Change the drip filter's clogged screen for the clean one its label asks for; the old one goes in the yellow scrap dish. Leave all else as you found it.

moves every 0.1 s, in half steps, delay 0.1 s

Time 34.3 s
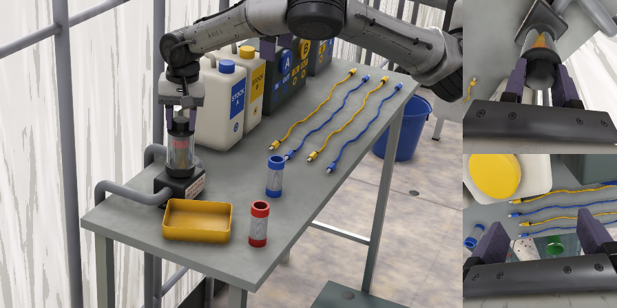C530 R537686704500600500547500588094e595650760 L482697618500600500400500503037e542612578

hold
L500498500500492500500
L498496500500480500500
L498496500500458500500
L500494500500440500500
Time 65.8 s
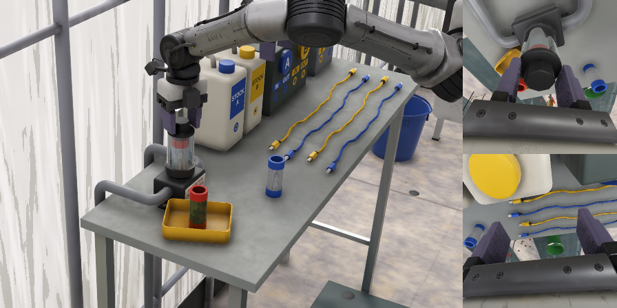C530 R537686704500600500547500588094e595651760 L482697617500600500570500571050e542613577

L500500500500384500500e502488512
L500500500500384500500e500498502
L500502498500384500500e500502498
L500500500500384500500e500502498
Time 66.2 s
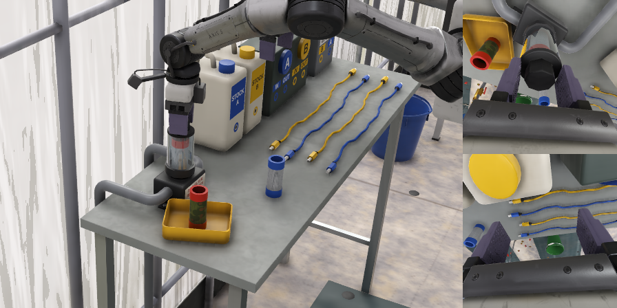C530 R537686704500600500547500588094e595650760 L482697617500600500484500599050e542612578

L500500500500384500500e500502498
L500500500500384500500e498500502
L500500500500384500500e500500500
L500500500500384500500e500498502
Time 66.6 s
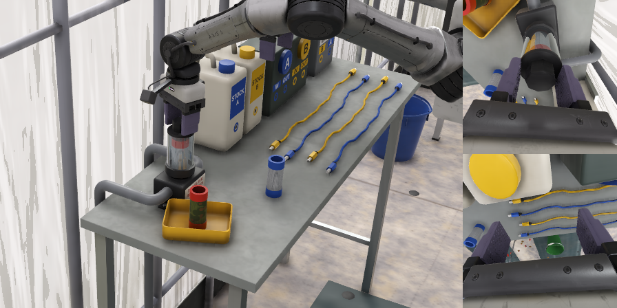C530 R536686704500600500547500588094e595650760 L482697617500600500416500555050e542612578

L500500500500384500500e500500500
L500498500500386500500e500500500
L500500500500402500500e500502498
L500500500500424500500
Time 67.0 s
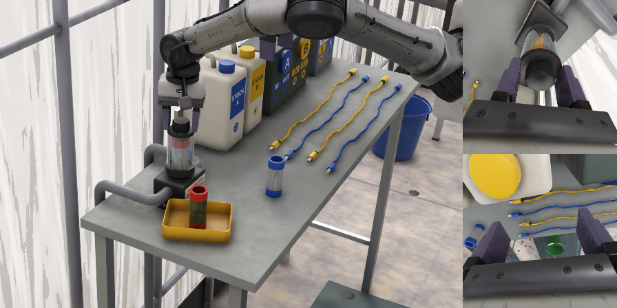C530 R537686704500600500547500588094e595651760 L482697617500600500401500490050e542612578

L500500500500456500500
hold
hold
L500500500500502500460
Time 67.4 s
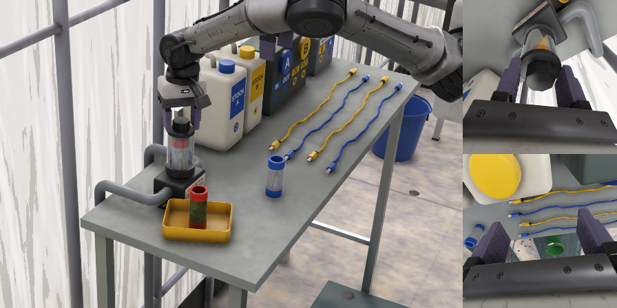C530 R537686704500600500547500588094e595650760 L482697617500600500404500471050e542611579

L500500500500502500460
L500500500500500500460
L500500500500500500460
L500500500500500500463
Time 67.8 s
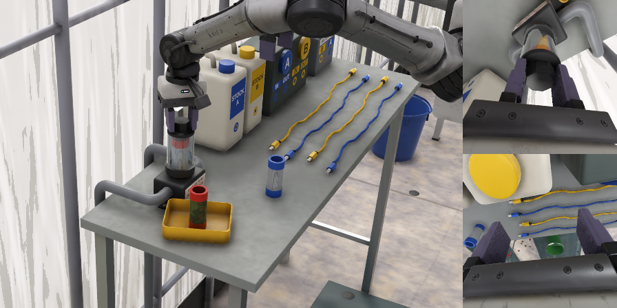C530 R537686704500600500547500588094e595650760 L482697617500600500404500471037e542611579

hold
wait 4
L500500500500532500500
L500500500500566500500
L500500500500594500500
